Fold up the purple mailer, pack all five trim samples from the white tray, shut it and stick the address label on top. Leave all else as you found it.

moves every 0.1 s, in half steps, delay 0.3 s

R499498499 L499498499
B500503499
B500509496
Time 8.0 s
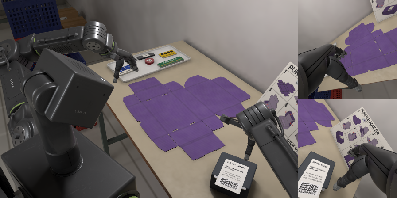C537 R574646387500600500569500573081t513490603i518589604m503590605r489590602l476588586e571618296 L477627459500600500431500427080t513510603i518411604m503410605r489410602l476412586e388602448

B499519491
B499528487
B499537483
B499545480
B499553477
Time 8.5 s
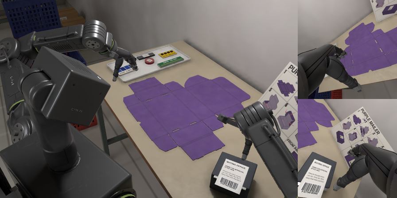C537 R570646388500600500570500571081t513490603i518589604m503590605r489590602l476588586e565617298 L475626462500600500430500429080t513510603i518411604m503410605r489410602l476412586e385602455

B499558474
B499563471
L497500500 B499566470
B499568469
B499569469
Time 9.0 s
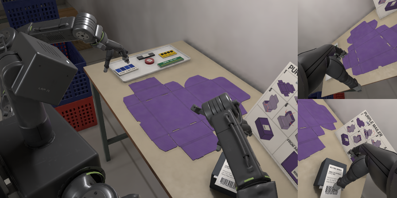C537 R553646397500600500576500564081t513490603i518589604m503590605r489590602l476588586e540617307 L465627480500600500423500436080t513510603i518411604m503410605r489410602l476412586e375602480

B499568470
B499566471
B499563472
B498558473
B498552476
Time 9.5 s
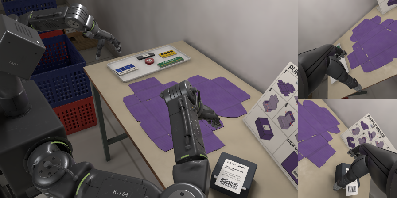C537 R533646410500600500583500555081t513490603i518589604m503590605r489590602l476588586e510617322 L455627503500600500417500445080t513510603i518411604m503410605r489410602l476412586e366602512

B499545479
B499538483
B499529487
B500519491
B500510496
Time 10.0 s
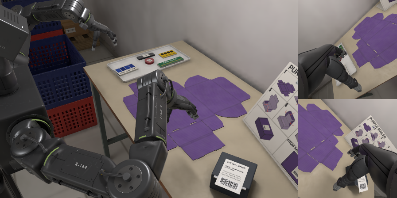C537 R520646421500600500588500548081t513490603i518589604m503590605r489590602l476588586e489617335 L450627520500600500412500452080t513510603i518411604m503410605r489410602l476412586e362602537

hold
hold
hold
hold
hold
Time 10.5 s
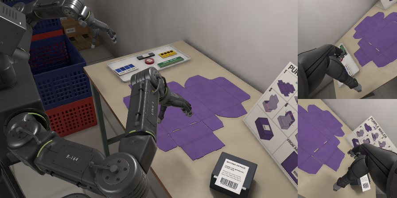C537 R517646423500600500589500546081t513490603i518589604m503590605r489590602l476588586e485618338 L449627523500600500411500454080t513510603i518411604m503410605r489410602l476412586e361602542

R497494500 L497494500
R499484499e501484501 L499482499e503484500
R499466499e501468501 L499466499e503466500
R499450499e501452501 L499450499e503450500
R499438499e501444501 L497438497e501444499
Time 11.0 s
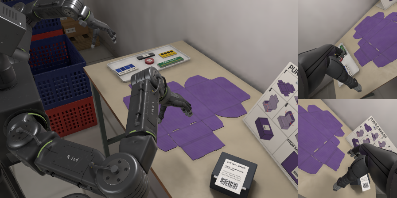C537 R517645423500600500589500547081t513490603i518589604m503590605r489590602l476588586e485617338 L449626523500600500411500454080t513510603i518411604m503410605r489410602l476412586e361601542

R499436499e500444503 L497436497e503444497
R499444499e500450503 L499446499e503450500
R497448500e501452501 L497450500e503452500
R497452500e501452501 L497452500e501452501
R497450500e501450501 L497450500e500448500
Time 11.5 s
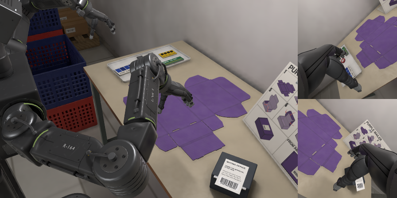C537 R517633423500600500589500547081t513490603i518589604m503590605r489590602l476588586e485606338 L449614523500600500411500454080t513510603i518411604m503410605r489410602l476412586e361590541

R497448497e501450501 L499448499e503446500
R497448497e500448500 L499448499e503446500
R499456499e500450500 L499454499e501450501
R499470499e500462500 L499470499e499464501
hold
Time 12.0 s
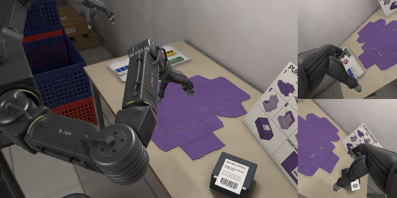C537 R517622423500600500589500547081t513490603i518589604m503590605r489590602l476588586e485595338 L449603523500600500411500454080t513510603i518411604m503410605r489410602l476412586e361579542

hold
hold
hold
Ri499500500m500494500r500499500
Ri497500500m500472495r500483501l501493503
Ri496500500m501453477r501456489l503469505
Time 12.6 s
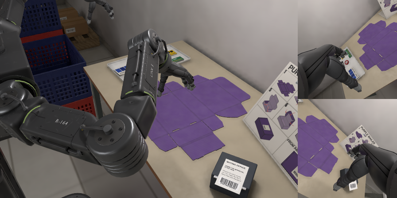C537 R517619423500600500589500547081t513490603i518589604m503590605r489590602l476588586e485590338 L449599523500600500411500454080t513510603i518411604m503410605r489410602l476412586e361574542

Ri496500500m502456463r502446464l506449489
Rm502475466r502463455l505453465
Rm501492480r501486465l504475460
Rm500498493l501496474
Rm500499495r500500496l500501493
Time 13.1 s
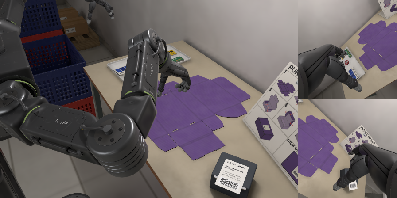C537 R517619423500600500589500547061t513490603i513588604m505538572r491534572l481537577e485590338 L449599523500600500411500454080t513510603i518411604m503410605r489410602l476412586e361574542

R496504501t500502501i500497501r500500498l500501497 L503504497500502500500
R491528511503494500500t500508501i500492499e500500500 L527528488500510500500e520486497
R488558522507488499500t500510498i500488493e501508499 L557556478500520500500e540482498
R485578531510484499500t500512494i500488489 L577580473500528500500e558492502
R484588532513480499500i500490488 L581592472500534500500e568510507
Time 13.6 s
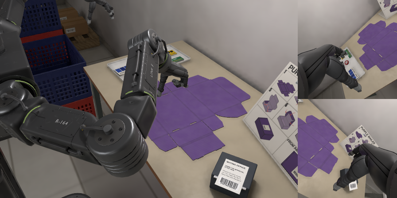C537 R517620424500600500588500547057t513491604i513584605m505536562r491534556l482533550e485590338 L451601522500600500411500455080t513510603i518411604m503410605r489410602l476412586e362574542

R481590532514478500500i500497494 L580596470500538497500
R480588531516476499500i500497496 L578596469500542497500
R477588531516474499500t499495490i500498498 L581592469499542496500
R477586531516474499500t499500488 L585588467499542496500
R474586534514476500500t499502493 L591584467499540496500
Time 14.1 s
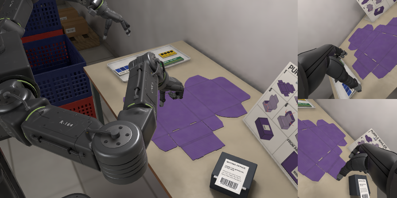C537 R514638431500600508580495559033t514508605i513570593m505536562r491534556l482533550e485596338 L468620516499600500402499479080t513510603i518411604m503410605r489410602l476412586e376575542

R473586535514480500500t500504494 L594582468500538497500e599526482
R470584538511486500500t500504496 L594582468500538497500
R467584538507490499500t500503500i500497500r500500499 L592582466500536497500
R467584538504492499500t500499500i500500501r500501500 L591584467500536497500
R467584541t500501500i500501500 L588588470500536497500
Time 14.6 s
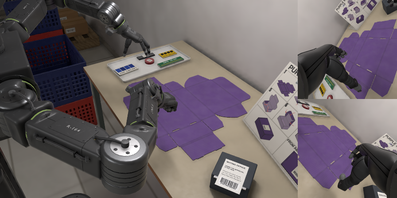C537 R509657439498598518569488571030t513510591i513568591m505536562r491533556l482533550e487605340 L488638509500600500400500509080t513510603i518411604m503410605r489410602l476412586e396580540

R468582539503496500500t500501499 L584592472499538496500
R468582539t500501499 L580596473499538496500
R470582538503498500500r500499500 L573602474500540497500
R471580533e502552542 L564608477500540497500
R478572527 L551614481500542497500
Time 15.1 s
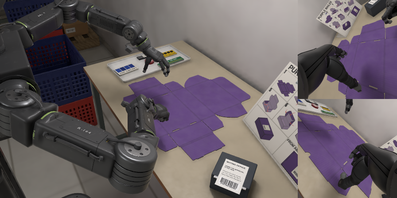C537 R502676448498598520566487574028t513511591i513568591m505536562r491534556l482533550e489617348 L508657503500600499407500537080t513510603i518411604m503410605r489410602l476412586e416596532

R483560520 L538616485500542497500
R489536511 L521604490500536497500
L510586493500528497500
R496502501 L500554497500518497500
hold
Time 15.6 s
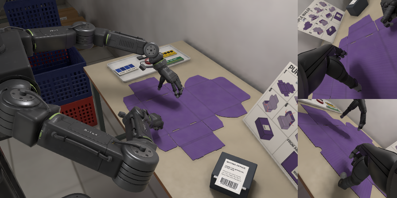C537 R498691454497598521566486574029t513511590i513568591m505536562r492533556l482533550e489627355 L519681499500600499423501563080t513510603i518411604m503410605r489410602l476412586e431619515

hold
hold
hold
L496498499
hold
L493496498
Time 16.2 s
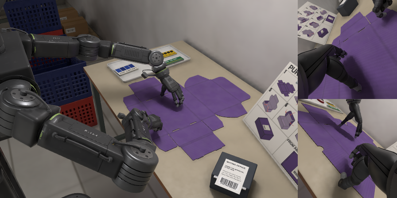C537 R498691454497598521566486574029t513511590i513568591m505536562r492533556l482533550e489627356 L520688499501600499428502569080t513510603i518411604m503410605r489410602l476412586e434624508

L492496497
hold
hold
hold
hold
L494518500
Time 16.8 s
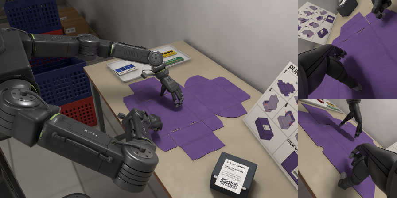C537 R498691454497598521566486574029t513511590i513568591m505536562r492533556l482533550e489627356 L519688499501600499428502569080t513510603i518411604m503410605r489410602l476412586e433624510

L493536501
L492536500
L493520498
hold
R497498500
hold
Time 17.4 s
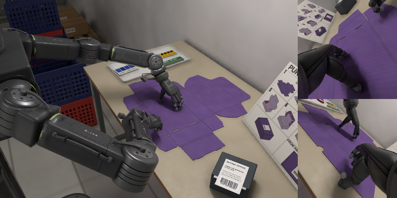C537 R498691454497598521566486574029t513511590i513568591m505536562r492533556l482533550e489627356 L519693499501600499428502569080t513510603i518411604m503411605r489410602l476412586e433627507

hold
R497516500 L496504499
R497536500 L496508499
R499538501 L496512499
R503524503 L496514499
L494516500m500500501
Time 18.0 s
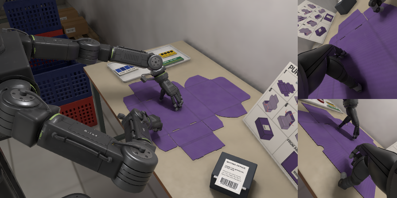C537 R497693454497598521566486574029t513511590i513568591m505536562r492533556l482533550e488629356 L519693499502600499428502569080t513511603i518411604m503410605r489410602l476412586e434627506

L494516500
L494518500m500500502
hold
Rt499500500
hold
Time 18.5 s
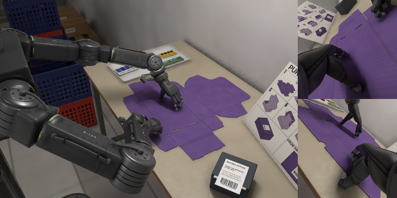C537 R498696454497598521566486574029t513511590i513568591m505536562r492533556l482533550e488630357 L519693499503600498428503569080t513511603i518411604m504410604r489410602l476412586e434627504

R511504506 Lt500499501
R520504512
R520504512
R513504507
Lt501498501
Rt498502500 Lm500501502
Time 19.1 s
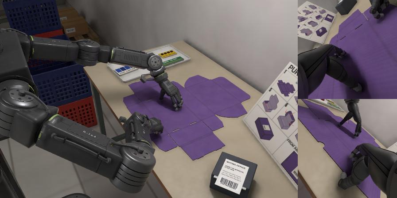C537 R499696455497598521566486574029t513511590i513568591m505536562r492533556l482533550e488630359 L519693499503600498428504569080t513511603i518411604m504410605r489410602l476412586e434627504

hold
R506504503501500499500
R504502501507500493500t497503499
R504500501516500485500
R503496500524500479500
R503496500527500476500t496504499
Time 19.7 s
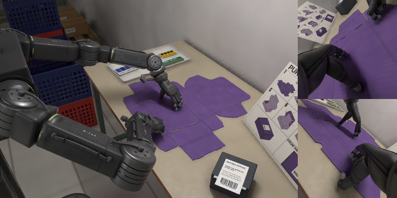C537 R500696455498598521566486574030t514509591i513568591m505536562r492533556l482533550e488630358 L519693499503600498428504569080t513511603i518411604m503410605r489410602l476412586e434627504

R504498501523500481500e475530474
R504500501
L496520499m500504502
hold
hold
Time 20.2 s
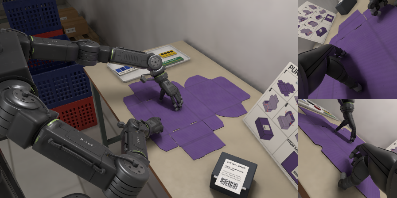C537 R500694455510593535563466570029t513511590i513568591m505536562r492533556l482533550e483636353 L519693499503600498428503569080t512511603i518411604m503408605r489410602l476412586e435627504

R506500503506500494500 Lm500505501
R507494502509500492500 Lt501497501m501506501
R507488502509500492500
R506482503 Lt502496501m501506502
R507472504t498503499
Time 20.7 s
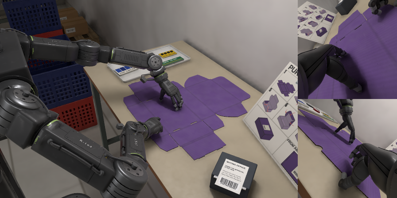C537 R500694455512592538562463569029t513511591i513568591m505536562r492533556l482533550e482637352 L519693499503600498428504569080t512512603i518411604m503408605r489410602l476412586e435627503

R510464507 Lm501507503
R515456510 Lt502495502m501507502
R518452513497500503500t501500500 Lt502494502
R534446520493500507500t502498500 Lt501494502m501508502
R550446529487500510500 Lm501508503
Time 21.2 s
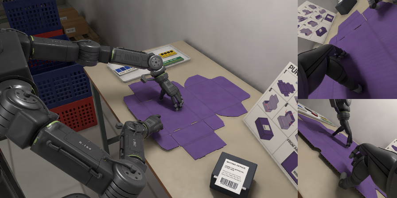C537 R501689456515590541561459568027t511513590i513568591m505536562r492533556l482533550e483635351 L519694499503600498428503569080t513512602i518411604m503408605r489410602l476412586e435627503

R567460538483500514500t501498500 Lt501493502
R576478544480500517500e544430571 Lm501509503
R580500545477500519500 Lt501492502
R580516545478500521500 Lm501510503
R574528542484500521500 Lt501491502
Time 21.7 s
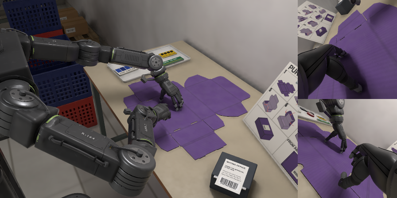C537 R511679461509594533563469571028t513512590i513568591m505536562r492533556l482533550e491624359 L519693499503600498428503569080t513512603i518411604m503408605r489410602l476412586e435627504

R565532535494500520500 Lm501511503
R545524523498500513500 Lt500490503
L492518497
Lt500489503m500512503
Lm500512502
